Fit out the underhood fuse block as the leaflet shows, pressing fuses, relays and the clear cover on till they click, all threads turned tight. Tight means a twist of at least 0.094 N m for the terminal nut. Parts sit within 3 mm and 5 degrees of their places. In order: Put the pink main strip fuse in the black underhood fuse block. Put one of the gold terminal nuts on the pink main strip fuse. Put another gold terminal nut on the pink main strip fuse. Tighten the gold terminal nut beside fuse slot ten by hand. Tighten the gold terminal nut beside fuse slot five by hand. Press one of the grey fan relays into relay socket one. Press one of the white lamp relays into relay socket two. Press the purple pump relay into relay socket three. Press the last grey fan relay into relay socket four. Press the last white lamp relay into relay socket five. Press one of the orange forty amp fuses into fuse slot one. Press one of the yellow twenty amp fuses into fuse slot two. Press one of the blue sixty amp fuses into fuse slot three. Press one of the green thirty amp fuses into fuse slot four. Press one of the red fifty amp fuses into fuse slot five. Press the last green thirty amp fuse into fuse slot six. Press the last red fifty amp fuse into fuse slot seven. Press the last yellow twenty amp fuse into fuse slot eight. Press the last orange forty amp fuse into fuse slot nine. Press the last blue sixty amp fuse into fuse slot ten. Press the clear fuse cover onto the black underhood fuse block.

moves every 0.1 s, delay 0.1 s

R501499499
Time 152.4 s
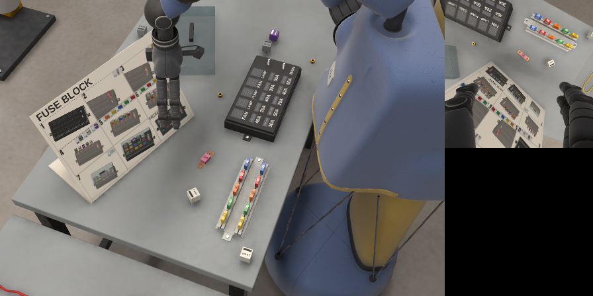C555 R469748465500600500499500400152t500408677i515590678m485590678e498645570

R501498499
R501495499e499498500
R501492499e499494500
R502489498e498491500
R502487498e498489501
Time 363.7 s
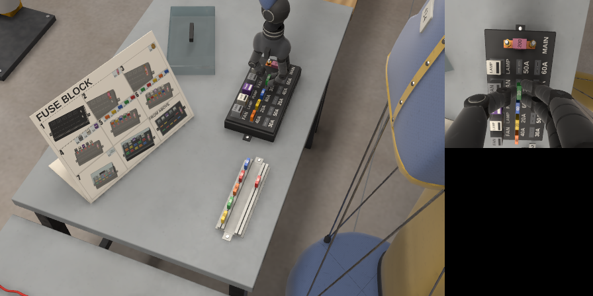C555 R537793523500600500593500462004t500487677i515512679m485514678e572655610

R501504499
R501504499
R501504499
hold
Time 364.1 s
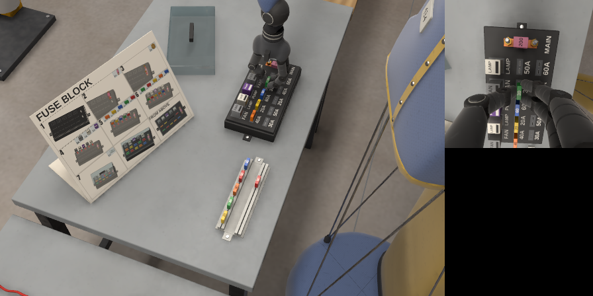C555 R537795523500600500593500463004t500487677i515513679m485513678e571656610

hold
hold
R500506499t500517492i500486494m500487495
R500511499t500520490i500483492m500484493
R500510499t500520490
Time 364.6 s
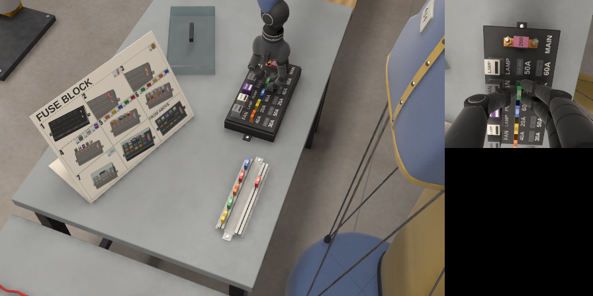C555 R537797523500600500593500463003t500487676i515513678m485513678e571657610

R500510499
Rt500520490
R501506499
hold
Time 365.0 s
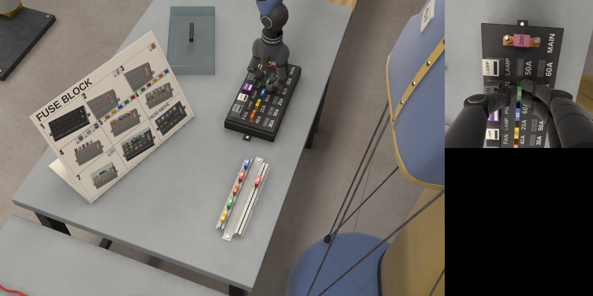C555 R537798523500600500593500463002t500488676i515513678m485513677e571658609

hold
R501501499
R501496499
R501496499
hold
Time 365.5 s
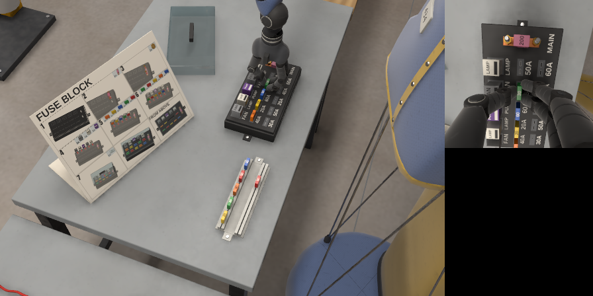C555 R537798523501600500593499463003t500487676i515513678m485513677e571658610

hold
Rt500510496i500491497m500492497
R501498499t500501500i500499500m500499500
Rt500499500i500501500m500501500
Rt500498500i500503500m500503500
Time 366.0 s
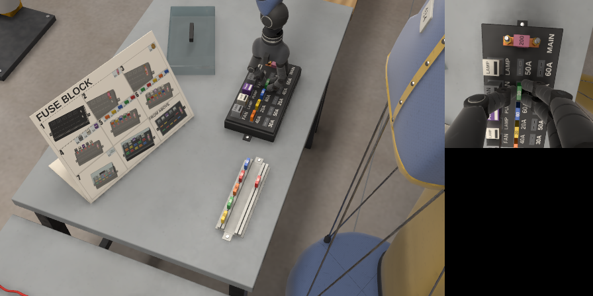C555 R537798523500600500593500463005t500486677i515514678m485514678e571658610

Rt500498499
R501498499
R501495499m500500499e503495502
R501492499t500499500m500499500
R500488498t500499500m500501500
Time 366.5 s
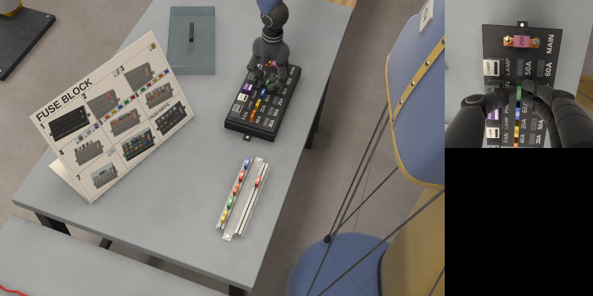C555 R537797523500600500593500463010t500484676i515516678m485516678e571657610

R500485497t500495501i500505500m500505501
R500484493t500494501
R500485487m500504500
R498488477t500497500
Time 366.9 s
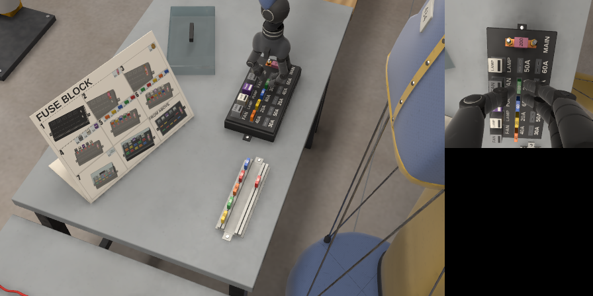C555 R536791522500600500593500463017t500480677i515519678m485519678e571654610

R496492467i500501500e466502485
R494497455m500501500e451506476
R494500446500499500500e443511467
R494501442e441513461
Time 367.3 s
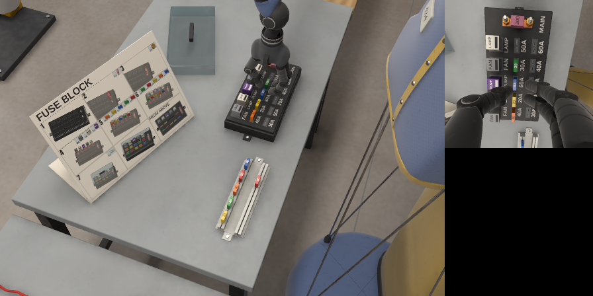C555 R534788508500600500593500463021t500477677i515521678m485521678e555656602

R494500442e444514458
R494500443e447513454
R495501444e451512453
R495501443e454512450
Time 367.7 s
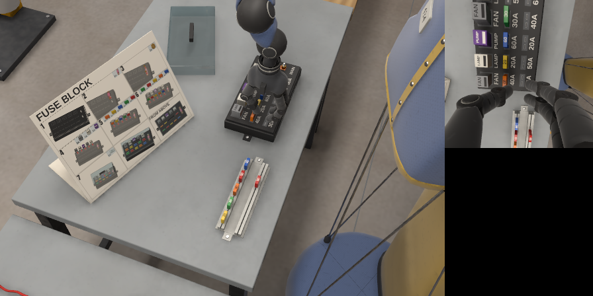C555 R531789483500600500593500464022t500477677i515521678m485521678e527662581

R494501441500499500500e456512446
R493501441e460511444
R494504443e467513446
R495506448e474513451
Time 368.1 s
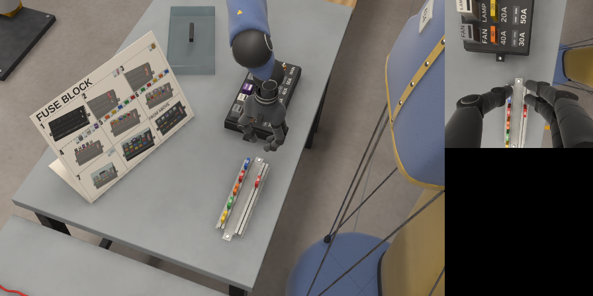C555 R528790458500600500594500465022t500477677i515521678m485521678e506667554

R496506457e482511461
R497505467e488508472
R498505479
R500504488
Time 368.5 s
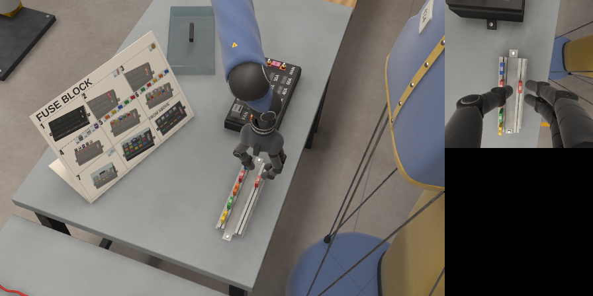C555 R526793438500600500594500465022t500477677i515521678m485521678e496672534

R500501494
hold
hold
R502502499
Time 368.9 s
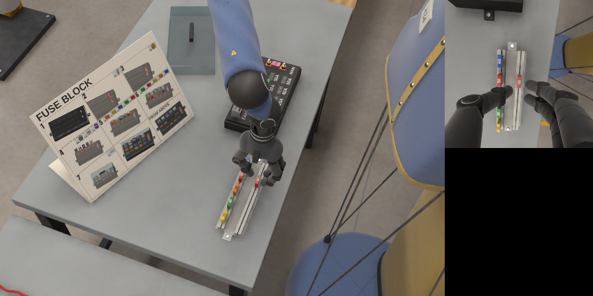C555 R525795435500600500594500465022t500477677i515521678m485521678e495673531

R502506500500499500500
R502510501
R502513501
R502514501
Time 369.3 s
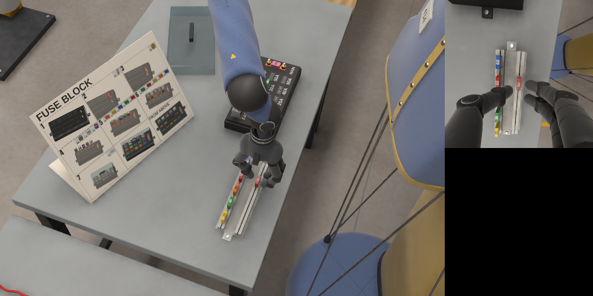C555 R526798436500600500594500466022t500477677i515521678m485521678e496675531

R501513500t500503500i500497500m500497500
R501510499t500503499i500497499m500498500
R502507499t500503500i500498500m500498500
R501503499t500504499i500497499m500498499
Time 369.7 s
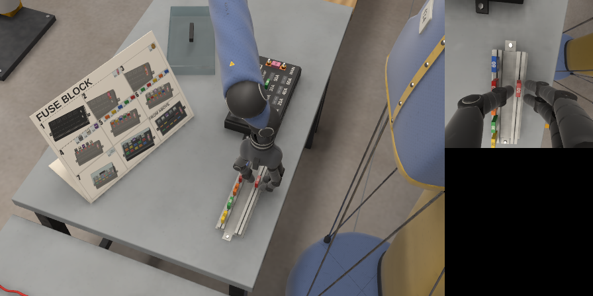C555 R526804436500600500594500466017t500479676i515519678m485520678e497680532

Rt500499500i500499500m500501500
Rt500499500m500499500
Rt500503501i500496501m500497501
Ri500496500
Rt500504500i500495500m500495500
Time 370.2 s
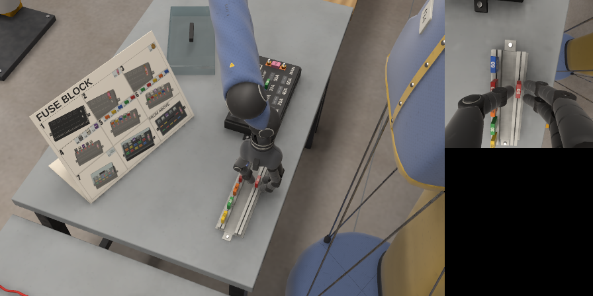C555 R526805436500600500594500466015t500480676i515517678m485518678e498681532

Rt500505500i500494500m500494500
Rt500505500
Rt500501500i500499500m500495500
Rt500503499i500497499m500498499
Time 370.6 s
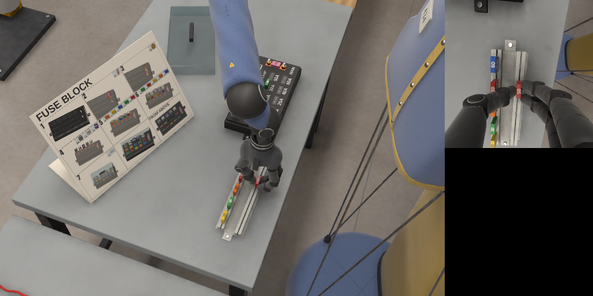C555 R526805436500600500594500466005t500485677i515513679m485513679e498681532

Rt500507496i500493497m500495497
Rt500512495i500490496m500493497
Rt500513494m500491496
Ri500490496
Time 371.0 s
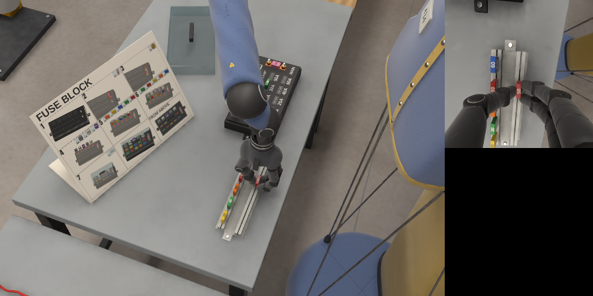C555 R526805436500600500594500466004t500486677i515512679m485512678e498681532

Rm500492497
hold
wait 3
Rt500506498i500495498m500496499
Rt500499500i500499500m500499500
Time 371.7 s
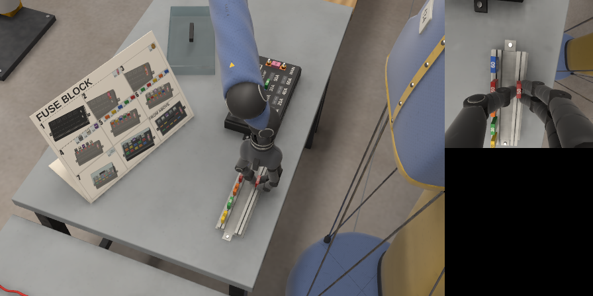C555 R526805436500600500594500466003t500486676i515512678m485512678e498681532

Rt500498500i500502500m500501500
Rt500498500i500503500m500503500
Rt500497500i500504500m500504500
Rt500496500i500506500m500505500
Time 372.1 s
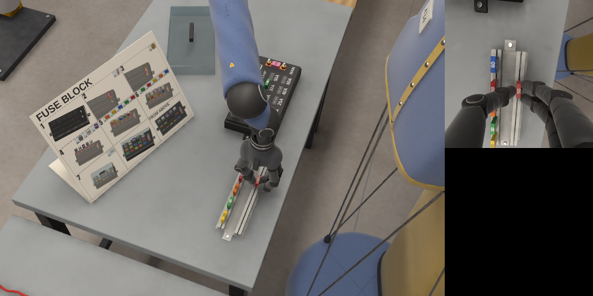C555 R526805436500600500594500466008t500483677i515514679m485514678e498681532

Rt500497500i500504500
hold
hold
Rm500501500
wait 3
R502499501
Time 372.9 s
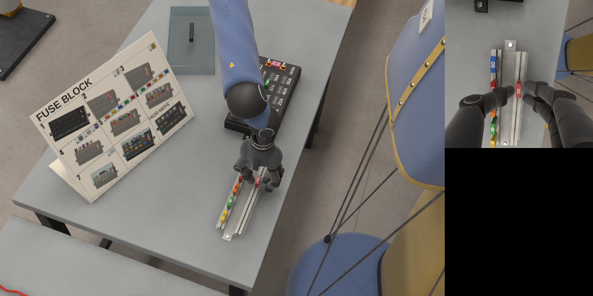C555 R526805436500600500594500466016t500480677i515519679m485518678e498681532

hold
hold
hold
hold
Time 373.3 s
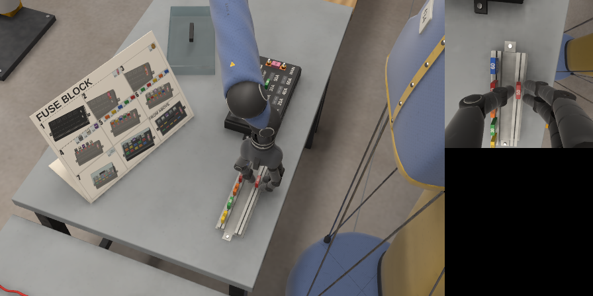C555 R526805437500600500594500466016t500480677i515519679m485519678e498681533

Rt500506500i500494500m500495500
hold
Rt500506500i500493500m500495500
Rt500506500i500493499m500494500
Rt500501500i500498499m500494500
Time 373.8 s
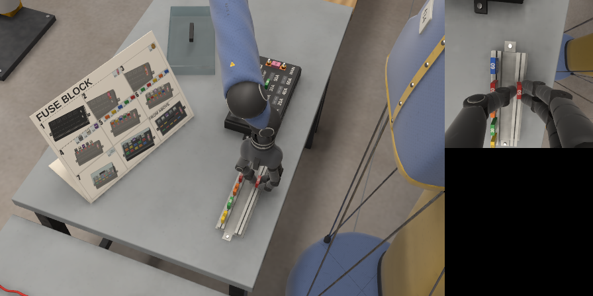C555 R526805437500600500594500466006t500485677i515513679m485514678e498681533

Rt500505498i500495498m500497499
Rt500510495i500492497m500495497
Rt500514494i500490496m500493496
Rt500513494m500492496
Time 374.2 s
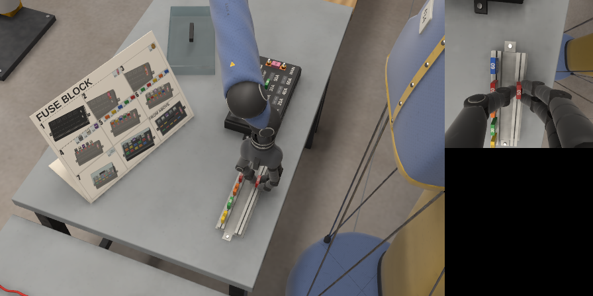C555 R526805437500600500594500466004t500486677i515512679m485513678e498681533

Rt500513494i500489495m500491496
R501499499i500489496
hold
hold
hold
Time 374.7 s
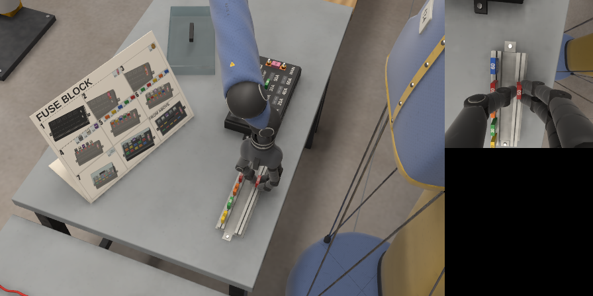C555 R526805437500600500594500466003t500486677i515512679m485513678e498681533

R501495499t500511495i500491496m500492497
R501492499t500509496i500492497m500494498
R501488499t500508497i500493497
R501484499m500495498
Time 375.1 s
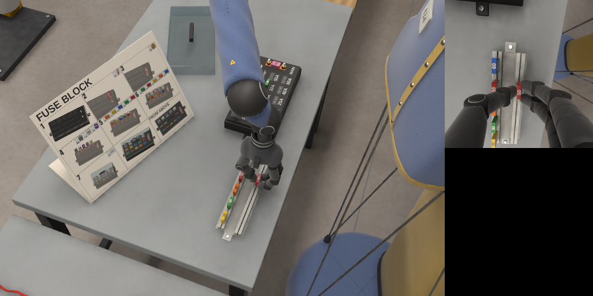C555 R526803437500600500594500466004t500486677i515512679m485513678e498680533

R501479499t500507497i500494498
R501475500e495478503
R501472504e491462501
R502471509500500500500i500495498m500495498e493456506
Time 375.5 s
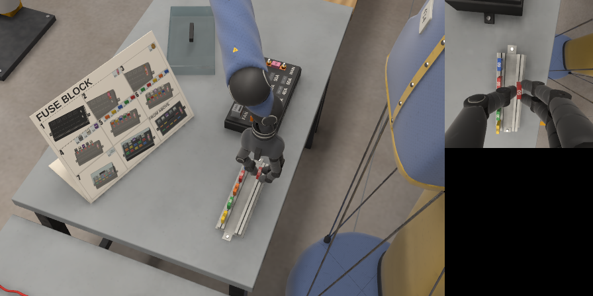C555 R526793438500600499594500466004t500486677i515512679m485513678e496673533

R504473518
R506476528t500507498e516486539
R508482540e526493552
R509489549
